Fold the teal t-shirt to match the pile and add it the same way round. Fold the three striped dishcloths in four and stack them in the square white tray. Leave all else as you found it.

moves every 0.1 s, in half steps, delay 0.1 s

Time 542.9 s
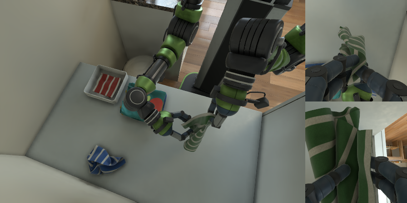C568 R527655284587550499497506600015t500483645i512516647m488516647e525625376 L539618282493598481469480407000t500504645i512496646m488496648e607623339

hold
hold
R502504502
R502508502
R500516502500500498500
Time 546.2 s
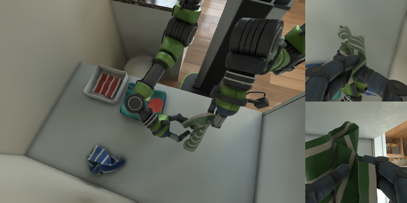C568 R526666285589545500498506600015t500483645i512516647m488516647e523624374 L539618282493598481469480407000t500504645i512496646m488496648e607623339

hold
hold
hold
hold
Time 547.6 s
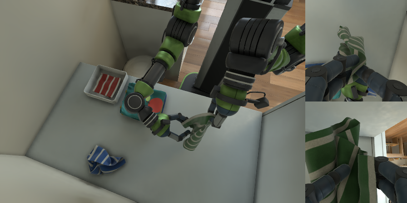C568 R526663285589546500498506600015t500483645i512516647m488516647e523624374 L539618282493598481469480407000t500504645i512496646m488496648e607623339

hold
hold
Rt500503499i500497499m500497499
Rt500501500i500499500m500499500
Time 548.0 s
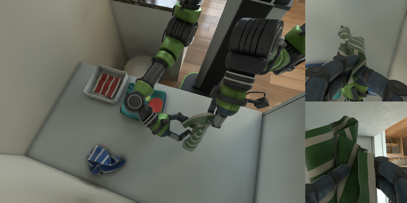C568 R526662285589546500498506600015t500483645i512516647m488516647e523624375 L539618282493598481469480407000t500504645i512496646m488496648e607623339

R502498502t500504499i500497499m500497499
Rt500508497i500494498m500494498
Rt500499501i500500501m500500501
Ri500502501m500502501
hold
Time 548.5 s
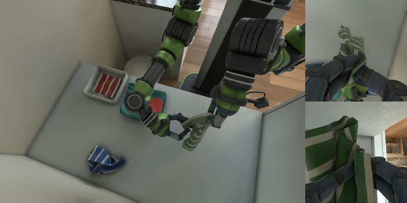C568 R526662285589546500498506600005t500489643i512511645m488511645e523624375 L539618282493598481469480407000t500504645i512496646m488496648e607623339

hold
hold
hold
hold
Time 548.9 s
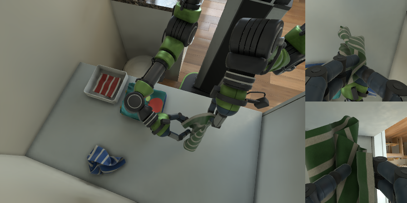C568 R526662285589546500498506600013t500484646i512514647m488514647e523624375 L539618282493598481469480407000t500504645i512496646m488496648e607623339

hold
R502498504t500505500i500495500m500495500
R502498506
R502498508t500505500i500495500m500495500
R502498508t500505500i500495500m500495500
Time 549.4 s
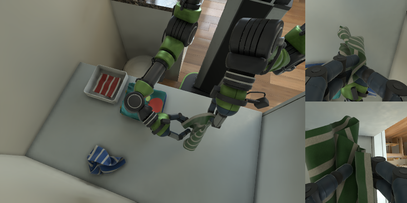C568 R526662285589546500498506600006t500488646i512511647m488511647e523624375 L539618282493598481469480407000t500504645i512496646m488496648e607623339

Rt500505500i500495500m500495500
R502498506t500506500i500495500m500495500
Rt500506500i500494500m500494500
Rt500506500i500494500m500494500
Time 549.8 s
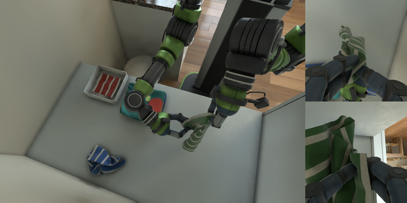C568 R526662286589546500498506600000t500493646i512506647m488506647e524625375 L539618282493598481469480407000t500504645i512496646m488496648e607623339

Rt500508496i500493497m500493497
Rt500521489i500483492m500483492
Rt500531480i500475486m500475486
Rt500532478i500473484m500474485
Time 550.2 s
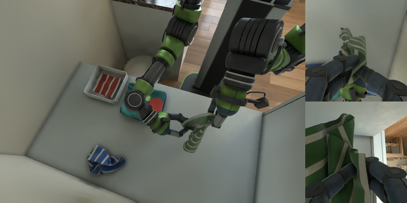C568 R526662286589546500498506600000t500494647i512505648m488504647e524625376 L539618282493598481469480407000t500504645i512496646m488496648e607622339

Ri500474485
hold
hold
hold
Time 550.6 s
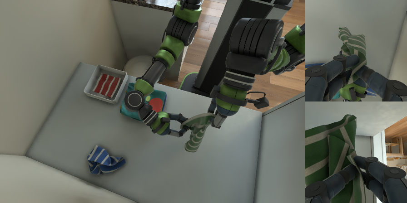C568 R526662286589546500498506600000t500496646i512504647m488503647e524625376 L539618282493598481469480407000t500504645i512496646m488496648e607623339

R502498504500500502500 L504498504
R500496506500500504500 L508500504
R499494510500498508500 L512500507
R495490514501498514500 L519502509
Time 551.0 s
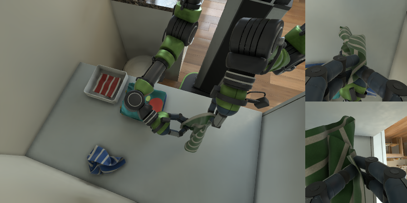C568 R526662287589546500498506600000t500496646i512504647m488503647e524625376 L539618282493598481469480407000t500504645i512496646m488496648e608623339

R493486520499498520500 L525502513502498500500
R494484526499500524500 L529504514
R494482530500500526500 L533504516504498498500
R494480532500500528500 L535506518504498498500
